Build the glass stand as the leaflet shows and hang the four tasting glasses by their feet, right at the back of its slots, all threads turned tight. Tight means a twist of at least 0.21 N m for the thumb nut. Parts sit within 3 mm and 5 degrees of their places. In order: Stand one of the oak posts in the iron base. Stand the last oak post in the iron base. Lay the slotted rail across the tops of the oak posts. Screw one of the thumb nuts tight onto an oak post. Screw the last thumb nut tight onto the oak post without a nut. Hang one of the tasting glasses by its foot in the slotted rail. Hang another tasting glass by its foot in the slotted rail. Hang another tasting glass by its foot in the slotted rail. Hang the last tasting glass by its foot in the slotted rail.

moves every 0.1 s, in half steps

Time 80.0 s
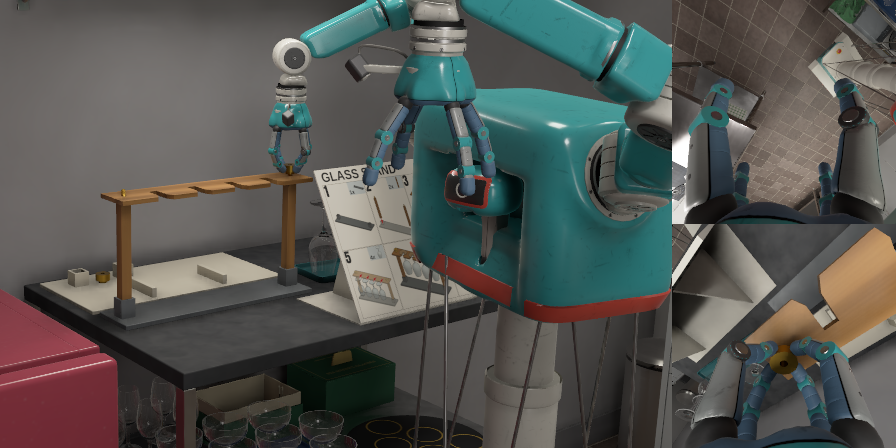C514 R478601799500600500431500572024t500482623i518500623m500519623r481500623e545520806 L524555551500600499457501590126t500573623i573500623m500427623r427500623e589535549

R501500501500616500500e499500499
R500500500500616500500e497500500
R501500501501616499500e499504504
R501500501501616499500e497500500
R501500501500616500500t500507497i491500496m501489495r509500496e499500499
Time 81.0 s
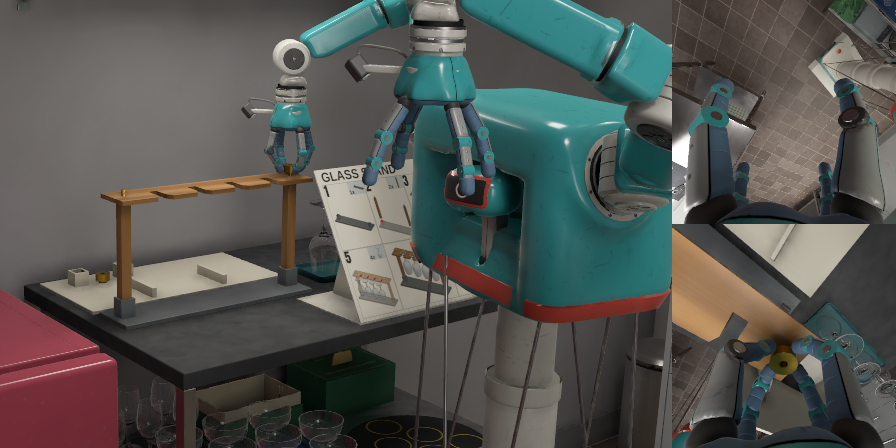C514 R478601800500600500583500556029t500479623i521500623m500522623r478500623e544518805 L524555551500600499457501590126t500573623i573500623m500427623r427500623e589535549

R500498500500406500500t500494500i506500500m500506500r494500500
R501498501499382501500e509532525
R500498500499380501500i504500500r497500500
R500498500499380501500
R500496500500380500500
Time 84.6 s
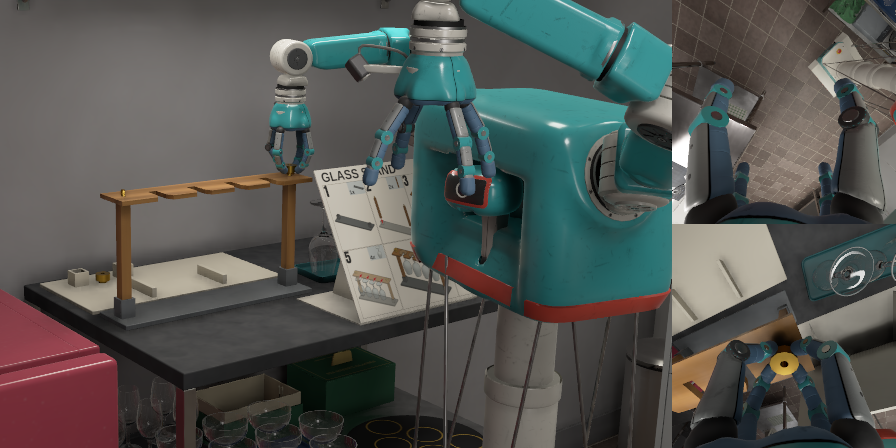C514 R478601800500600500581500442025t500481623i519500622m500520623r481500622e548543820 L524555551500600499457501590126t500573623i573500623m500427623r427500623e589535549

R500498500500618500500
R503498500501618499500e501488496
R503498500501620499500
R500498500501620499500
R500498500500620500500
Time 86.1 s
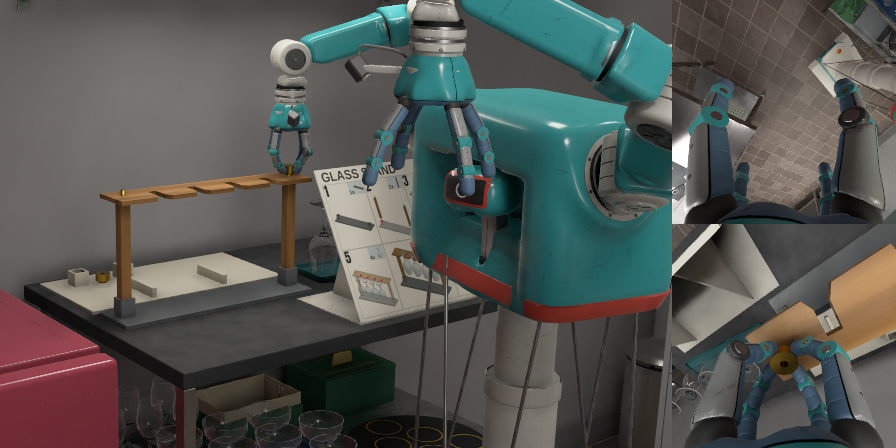C514 R478601799500600500429500571025t500481623i519500622m500520623r481500622e547530814 L524555551500600499457501590126t500573623i573500623m500427623r427500623e589535549

R501498501501618499500
R503498500501620499500e496480487
R501498501500620500500
R501498501500618500500
R501498501501618499500t500504498i495500498m500494497r505500498
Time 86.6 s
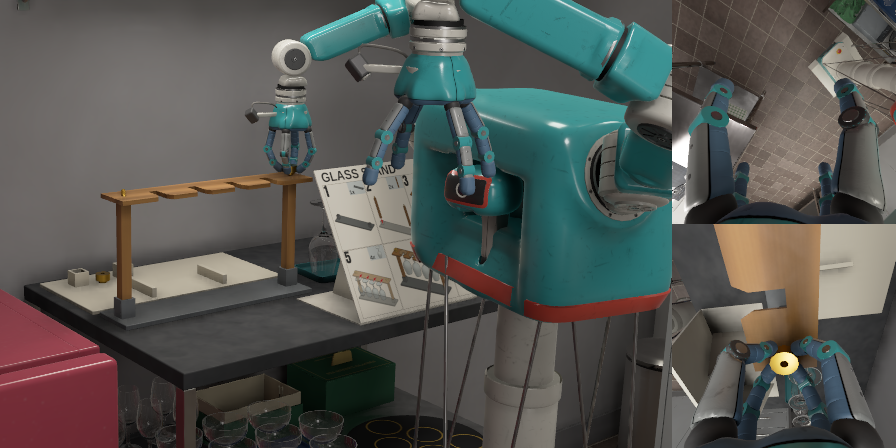C514 R478601800500600500520500598025t500481623i519500622m500520623r481500622e546524809 L524555551500600499457501590126t500573623i573500623m500427623r427500623e589535549

R503498500501620499500t500501499i498500499m500498499r502500499
R501500501501612499500t500499500i501500500m500501500r499500500e494480483
R501498501501570501500t500498500i502500500m500502500r498500500
R501498501500518500500t500497500i503500500m500503500r497500500
R500498500500454500500t500496500i504500500m500504500r496500500
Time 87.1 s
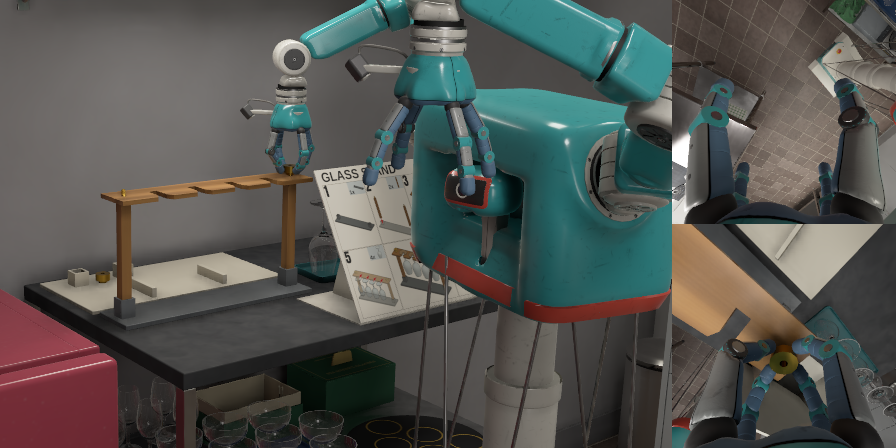C514 R478601800500600500581500559029t500479623i521500622m500521623r479500623e545519806 L524555551500600499457501590126t500573623i573500623m500427623r427500623e589535549

R500498500499404501500t500494500i505500500m500505500r495500500
R501498499499384501500
R500498500500380500500m500503500
R501498501500378500500i502500501r498500501
R500498500499380501500e506528520
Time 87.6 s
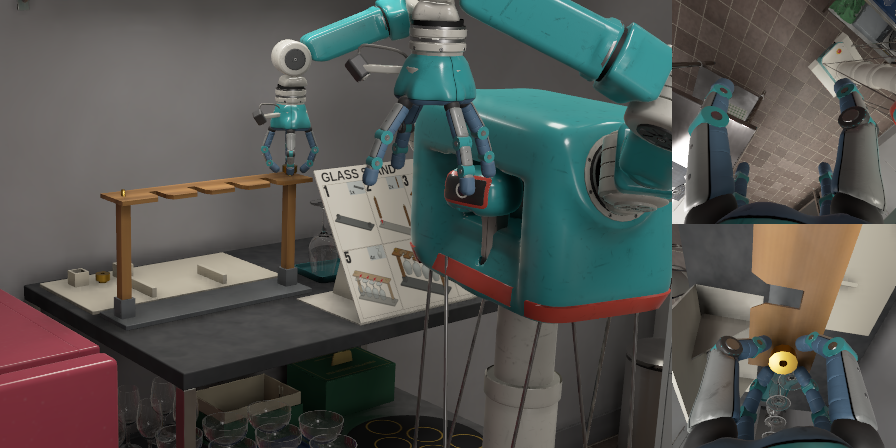C514 R478601800500600500482500598040t500473623i526500623m500527623r474500623e546525810 L524555551500600499457501590126t500573623i573500623m500427623r427500623e589535549

R501498499499380501500
R500498500500378500500
R501498501500380500500
R500498500500380500500
R500498500499380501500e504524513
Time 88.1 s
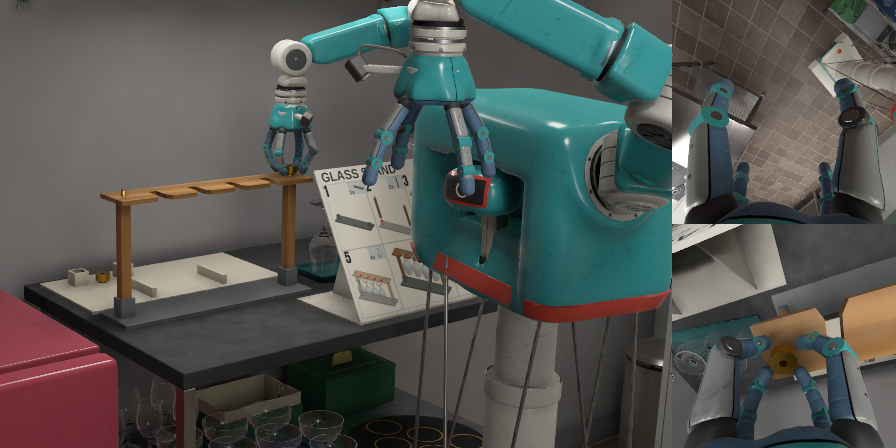C514 R478601799500600500404500527040t500473623i527500623m500527623r473500623e547531814 L524555551500600499457501590126t500573623i573500623m500427623r427500623e589535549

R501498501499378501500
R501498501500380500500
R500498500500380500500
R500498500500380500500e499522510
R500496500500378500500
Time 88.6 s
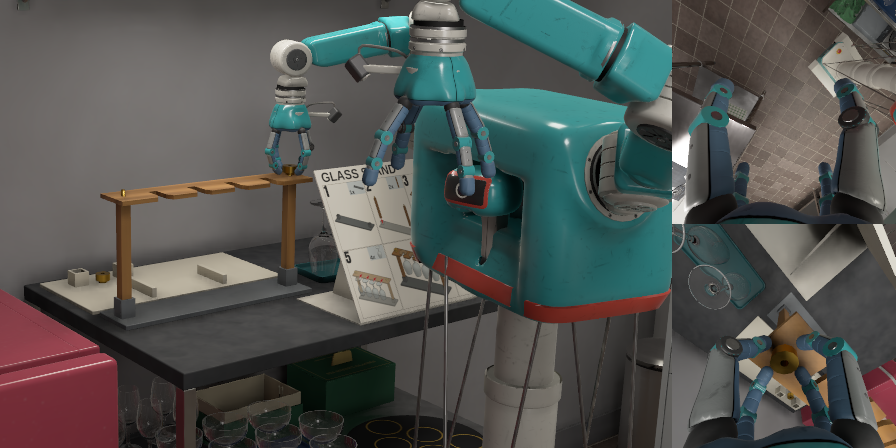C514 R478602800500600500425500433040t500473623i527500623m500527623r473500623e548536817 L524555551500600499457501590126t500573623i573500623m500427623r427500623e589535549

R501498499500380500500
R503498500499380501500
R501498501499378501500e499520507
R501496501500378500500
R500498500500380500500
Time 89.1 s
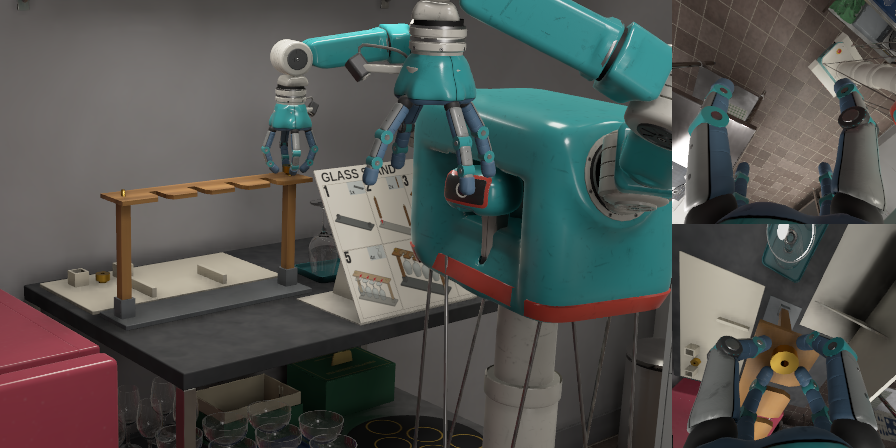C514 R478601800500600500527500404040t500473623i527500623m500527623r473500623e548541819 L524555551500600499457501590126t500573623i573500623m500427623r427500623e589535549

R500498500500380500500e497516506
R500498500499378501500
R500498500499378501500t500503501i495500500m500497501r505500500
R501498501500380500500t500509501m500491501r506500500e499516504
R503498500500388500500t500505500i495500500m500496500
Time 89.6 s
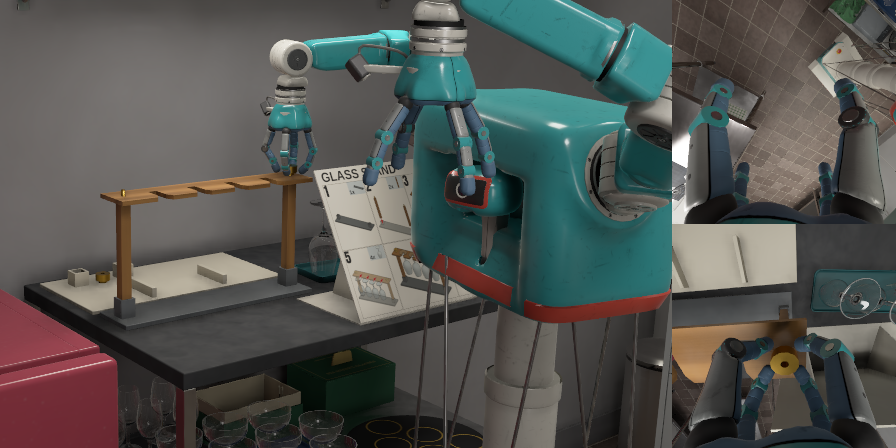C514 R478602799500600500600500493032t500478624i524500623m500523624r477500624e547545820 L524555551500600499457501590126t500573623i573500623m500427623r427500623e589535549

R500496500500430500500t500506500i494500500m500494500r506500500
R500496500500474500500t500502499i498500499m500497499r503500499
R500498500t500506498i494500497m500492497r507500497
Rt500509496i489500495m500487495r511500495
Rt500510495i487500494m500486493r512500494
Rt500509496i488500495m500486494
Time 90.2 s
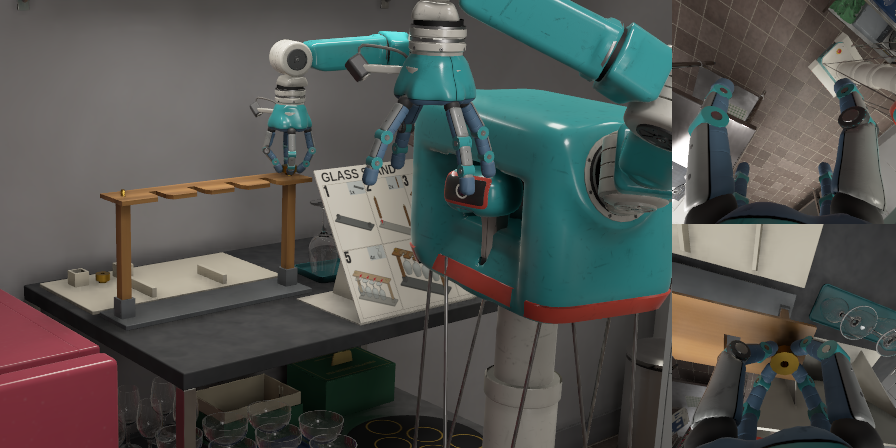C514 R478602799500600500599500514024t500482623i519500622m500519623r481500622e547546820 L524555551500600499457501590126t500573623i573500623m500427623r427500623e589535550

R501496501500508500500i489500495
R501496501500550500500r511500495
R500496500500594500500e501492499
R500496500500614500500
R500498500500620500500
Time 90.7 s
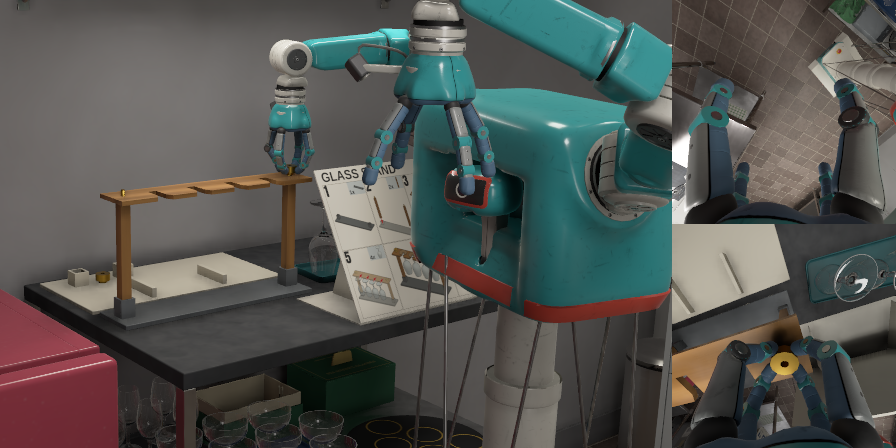C514 R478602800500600500586500448024t500482623i519500622m500519623r481500622e547544820 L524555551500600499457501590126t500573623i573500623m500427623r427500623e589535549

R503498500501622499500e501488496
R503496500501620499500
R500498500500620500500
R500498500500622500500e501486496
R503496500501622499500
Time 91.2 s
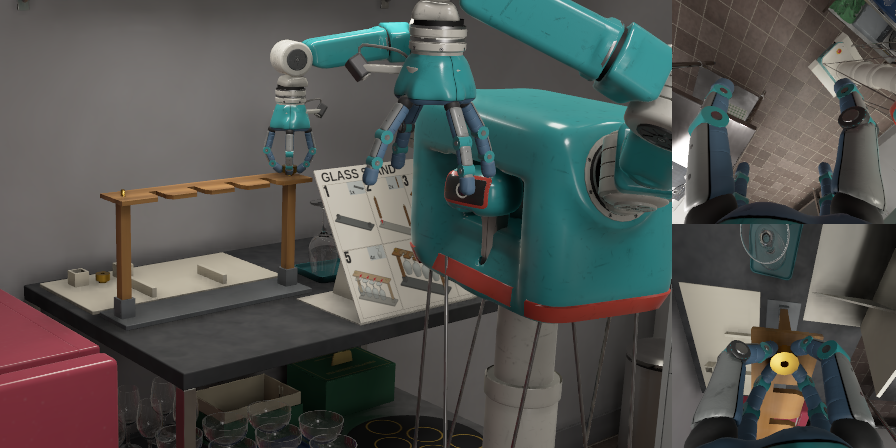C514 R478602799500600500490500400024t500482623i519500622m500519623r481500622e548540818 L524555551500600499457501590126t500573623i573500623m500427623r427500623e589535550

R501498501501620499500
R500498500501620499500
R500498500500622500500e500488494
R500498500500620500500
R501498501500620500500
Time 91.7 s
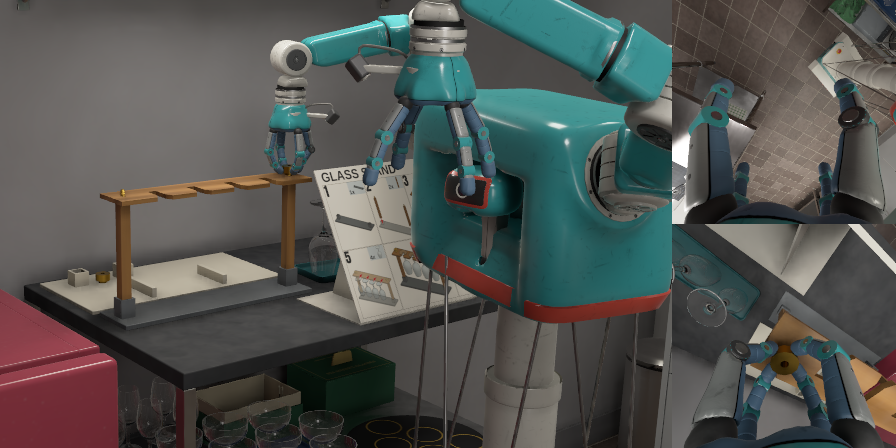C514 R478602800500600500407500464024t500482623i519500622m500519623r481500622e547536816 L524555551500600499457501590126t500573623i573500623m500427623r427500623e589535549

R501498501501620499500
R503498500501622499500e498484493
R500498500500622500500
R501498501500620500500
R501498501501620499500
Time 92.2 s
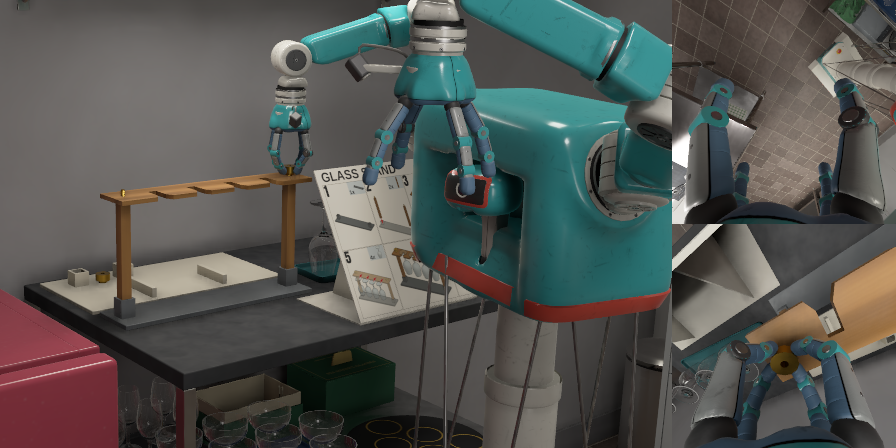C514 R478602800500600500427500568024t500482623i519500622m500519623r481500622e547530814 L524555551500600499457501590126t500573623i573500623m500427623r427500623e589535549

R503498500501620499500
R500498500500622500500e497482489
R501498501500622500500
R501498501501622499500
R501498501501620499500t500507497i492500497m500490495r508500497
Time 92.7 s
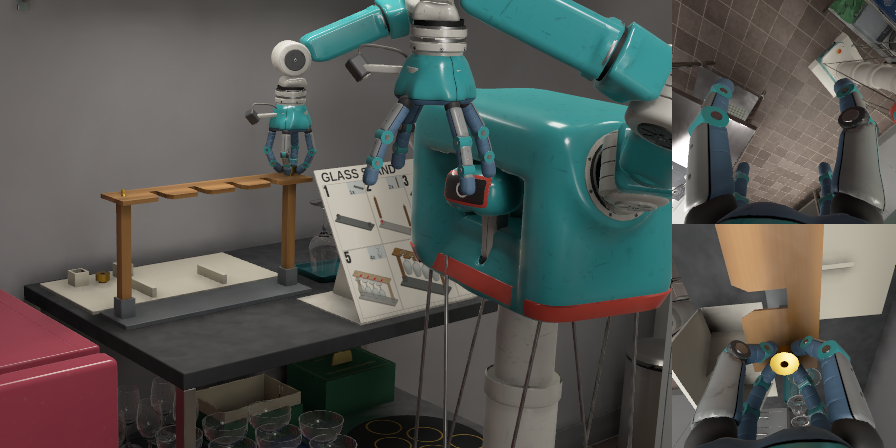C514 R478602800501600500530500595024t500482623i519500622m500519623r481500622e546524810 L524555551500600499457501590126t500573623i573500623m500427623r427500623e589535549

R500498500500620500500t500502499i497500499m500496499r503500499e494478483
R501498501500612500500t500499500i501500500m500501500r499500500
R501498501500572500500t500498500i502500500m500502500r498500500
R501498501500520500500t500497500i503500500m500503500r497500500
R500498500500454500500t500496500i504500500m500504500r496500500
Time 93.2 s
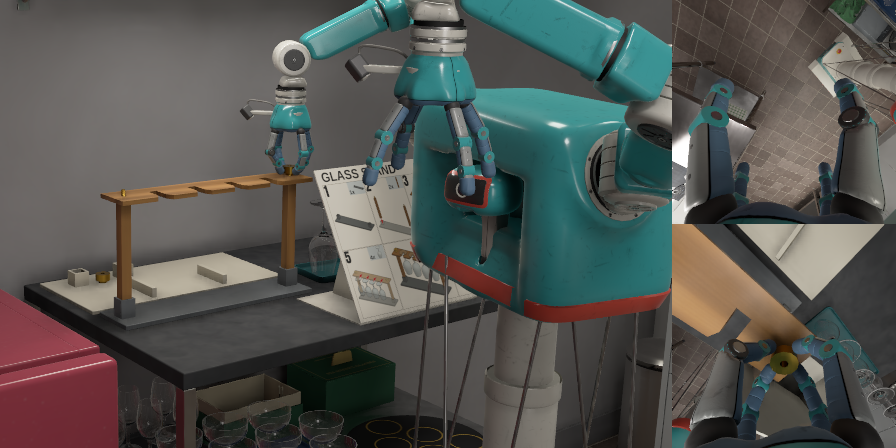C514 R478602799500600500581500559029t500479623i521500622m500521623r479500623e544520806 L524555551500600499457501590126t500573623i573500623m500427623r427500623e589535549

R500498500500404500500t500494500i506500500m500506500r494500500
R501498499499384501500i504500500
R503498500499380501500e510530521
R501498501500378500500i502500500
R500498500500378500500
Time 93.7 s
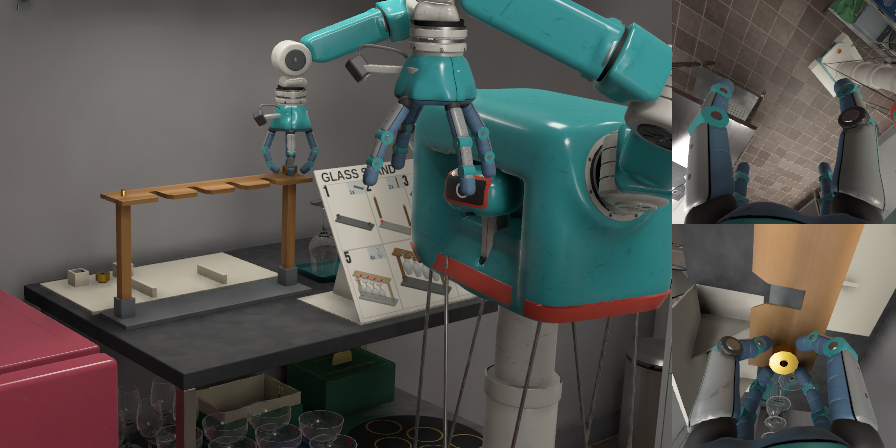C514 R478602800500600500482500598040t500473623i527500622m500527623r473500623e546526811 L524555551500600499457501590126t500573623i573500623m500427623r427500623e589535549

R500498500499380501500i501500501
R500498500499380501500
R500498500499380501500e503524514
R501498501500380500500
R501498501500380500500
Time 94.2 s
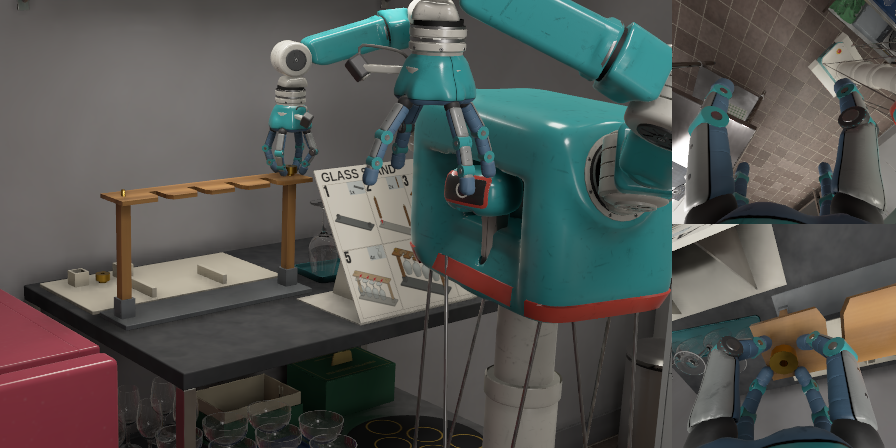C514 R478602800500600500404500527040t500473623i527500623m500527623r473500623e547532814 L524555551500600499457501590126t500573623i573500623m500427623r427500623e589535549

R501498499500378500500
R501498499499380501500e503522511
R500498500499380501500
R499498501500378500500
R500498500500378500500e497520509
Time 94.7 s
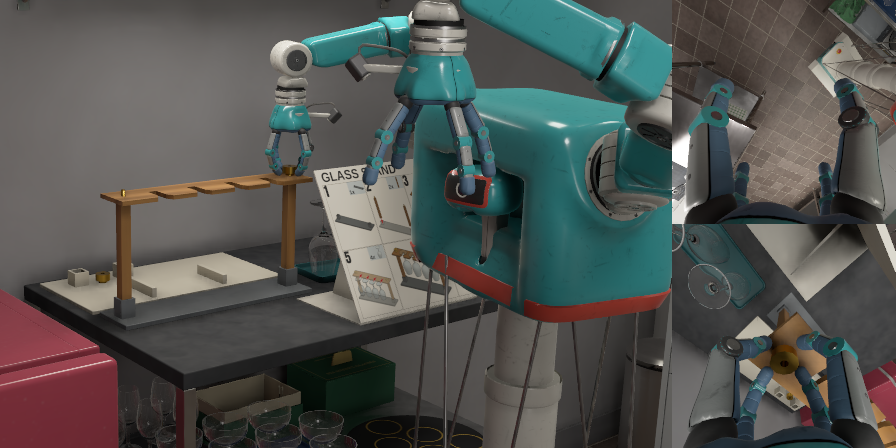C514 R478602800500600500434500425040t500473623i527500623m500527623r473500623e547536817 L524555551500600499457501590126t500573623i573500623m500427623r427500623e589535549

R500496500500380500500
R501496501499380501500
R501498501499380501500
R503498500500380500500e500518506
R501498499500380500500
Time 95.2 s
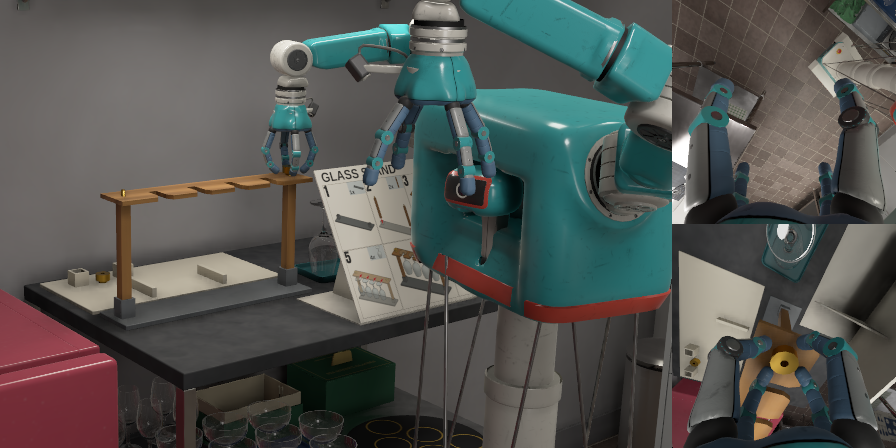C514 R478602799500600500527500404040t500473623i527500623m500527623r473500623e548541819 L524555551500600499457501590126t500573623i573500623m500427623r427500623e589535549

R500498500500378500500
R501498501499378501500e500516506
R501498501499378501500t500504500i495500500m500496500r503500500
R501498501500380500500t500505500m500495500r509500500
R500498500500388500500i494500500r504500500e499514504
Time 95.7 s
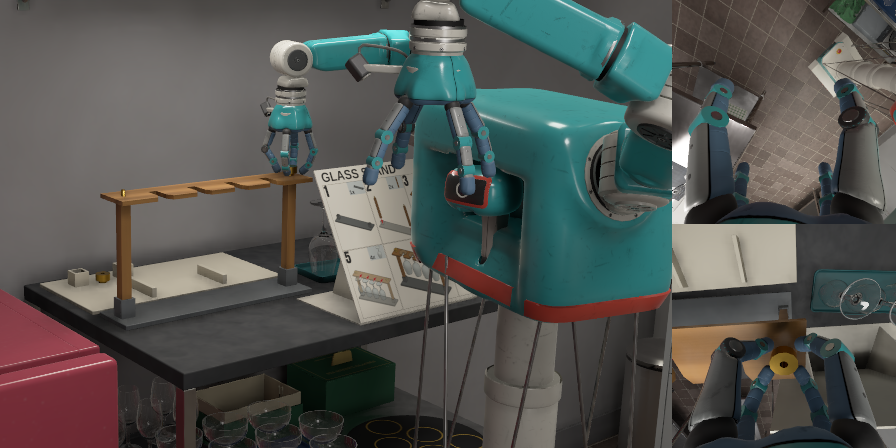C514 R478602800500600500600500493034t500477623i524500623m500524623r477500623e548545820 L524555551500600499457501590126t500573623i573500623m500427623r427500623e589535549

R500496500500428500500t500505500i494500500m500495500r504500500
Rt500505500i495500500m500495500r504500500
Rt500502500i498500499m500497500r502500500
Rt500503499i494500497m500495498r505500498
Rt500506497i489500495m500490495r510500495
Rt500508496i487500494m500487494r513500494
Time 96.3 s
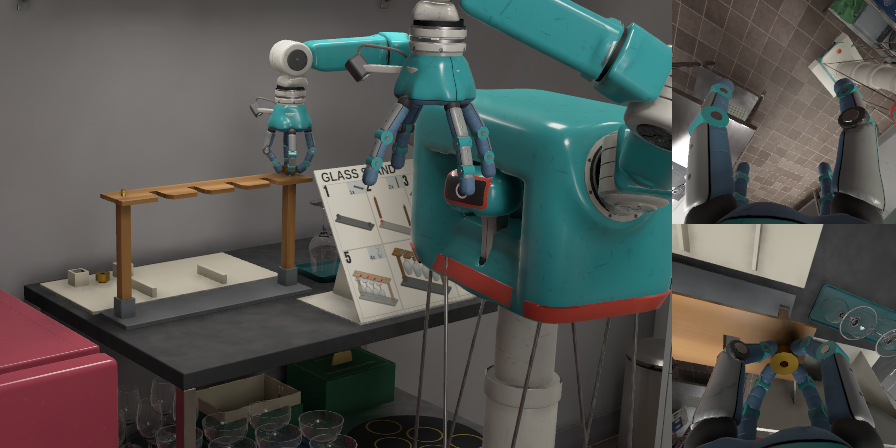C514 R478602800500600500599500514025t500481623i519500623m500520623r481500622e547546820 L524555551500600499457501590126t500573623i573500623m500427623r427500623e589535550

R500498500500508500500
R501498499500548500500
R501498499500594500500
R500498500500616500500e503488497
R500498500500620500500
